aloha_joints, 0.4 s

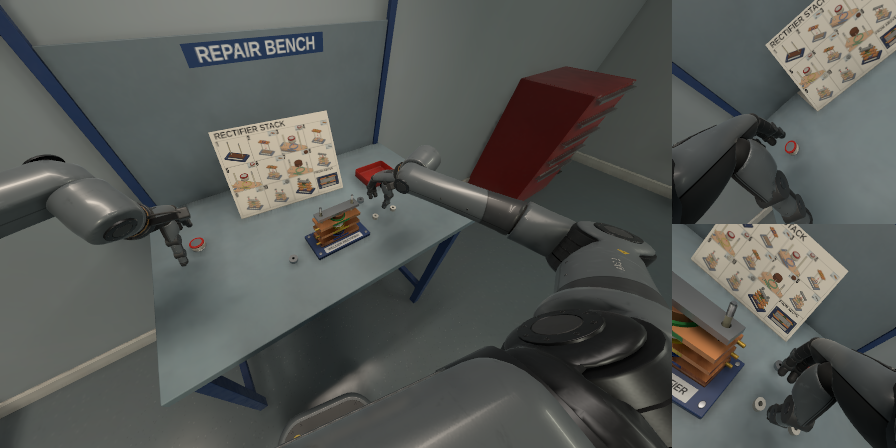R joints 26 70 -33 101 61 -50 21, 627 -358 90, 2 2 -100, 98 21 2, 43, tips 16 17 124, 26 77 125, 6 76 125, -13 41 63. L joints 74 82 -72 112 -115 62 -119, 560 206 176, 1 -1 -100, -100 -10 -1, 96, tips 17 13 122, 29 -106 123, 6 -107 125, -18 -107 121. Torso joints 688. Base. Head -19 47. Camera 125 -27 593, 64 -23 -73, -33 -94 0
[1.286, 1.436, -1.254, 1.954, -2.012, 1.073, -2.072, 1.00, 0.017, 0.013, 0.122, 0.029, -0.106, 0.123, 0.006, -0.107, 0.125, -0.018, -0.107, 0.121, 0.449, 1.229, -0.568, 1.757, 1.067, -0.867, 0.359, 0.45, 0.016, 0.017, 0.124, 0.026, 0.077, 0.125, 0.006, 0.076, 0.125, -0.013, 0.041, 0.063, 0.688, 0.000, 0.000, 0.000, -0.339, 0.820]

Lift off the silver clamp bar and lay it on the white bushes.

[1.286, 1.436, -1.254, 1.953, -2.012, 1.073, -2.073, 1.00, 0.017, 0.013, 0.122, 0.029, -0.106, 0.123, 0.006, -0.107, 0.125, -0.018, -0.107, 0.121, 0.527, 1.296, -0.501, 1.882, 1.133, -1.024, 0.440, 0.46, 0.017, 0.016, 0.124, 0.026, 0.077, 0.125, 0.006, 0.076, 0.125, -0.013, 0.040, 0.066, 0.688, 0.000, 0.000, 0.000, -0.340, 0.820]
